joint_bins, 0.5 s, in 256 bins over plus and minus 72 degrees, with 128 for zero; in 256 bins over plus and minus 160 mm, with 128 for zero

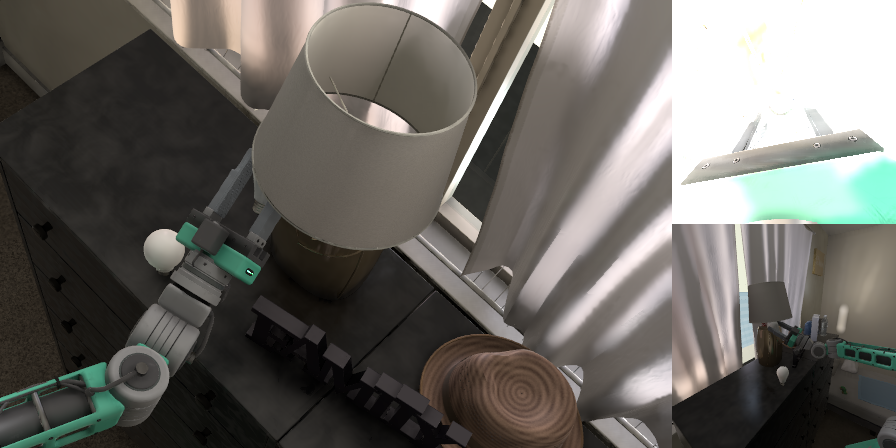R joints 64 -14 19 102 -37 -36 148, 468 -430 271, 79 -49 38, 61 72 -34, 58. Torso joints 516. Camera -161 -346 1271, 48 -15 -87, -2 -99 16

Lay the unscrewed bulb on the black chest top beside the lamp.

95 110 122 146 178 157 152 130 128
